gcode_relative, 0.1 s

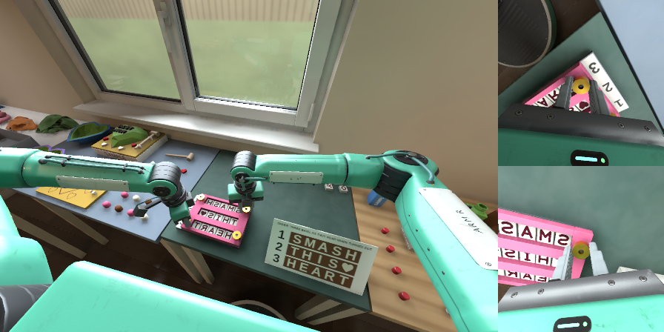R 459 104 55, 0 -1 -100, 34 -94 1, 27. L 374 298 52, 1 -1 -100, 77 63 0, 26. Base. Camera 136 21 584, 71 16 -69, 22 -97 0

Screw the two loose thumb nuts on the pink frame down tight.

T1 G91 G1 X0.0 Y0.0 Z0.0 A0.0 B0.0 C0.0 S16.4
T2 G91 G1 X0.0 Y0.0 Z0.0 A0.0 B0.0 C0.0 S16.4
